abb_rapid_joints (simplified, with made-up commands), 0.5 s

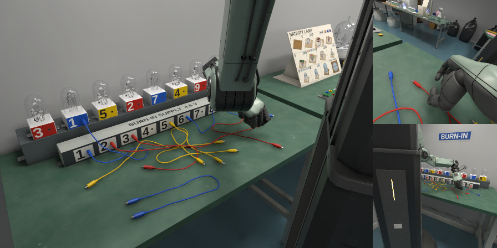R joints 67 13 72 -40 -97 139, 115 -481 43, -12 -34 -93, -94 33 0, 11, tips 22 35 128, 23 78 130, 8 52 90, -13 49 79. Torso joints 792. Base. Camera 9 427 554, 34 -79 -51, -92 -39 0
MoveAbsJ [66.6,13.1,71.6,-40.0,-97.3,139.2], v10, fine, tool0;
g_MoveTo 11.3;
Set_thumb [22.1,34.8,128.4];
Set_index [23.2,78.4,130.5];
Set_middle [8.3,52.0,89.5];
Set_ring [-13.4,48.6,79.5];
Set_torso [791.9];
Set_base [0.0,0.0,0.0];

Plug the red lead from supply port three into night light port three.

MoveAbsJ [68.5,17.5,63.3,-39.2,-94.8,142.4], v80, fine, tool0;
g_MoveTo 11.6;
Set_thumb [22.1,34.3,128.5];
Set_index [22.8,78.2,130.4];
Set_middle [8.3,52.1,88.9];
Set_ring [-13.4,48.8,78.9];
Set_base [0.1,0.0,0.0];
